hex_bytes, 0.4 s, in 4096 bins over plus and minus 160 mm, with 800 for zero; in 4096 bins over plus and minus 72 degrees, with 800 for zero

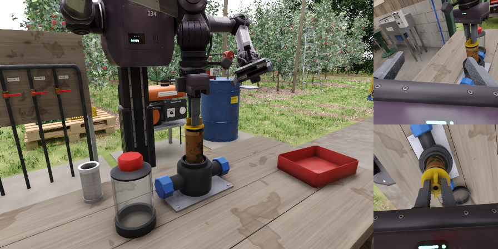R 17 150 564, 0 100 0, 27 0 -96, 17. L 209 48 731, -32 14 -94, -86 39 35, 110. Base. Camera 362, 0 28 96, 100 2 0

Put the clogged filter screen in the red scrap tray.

7FF7FF7FB8018014A0FFF8078067F8800800800000800800800
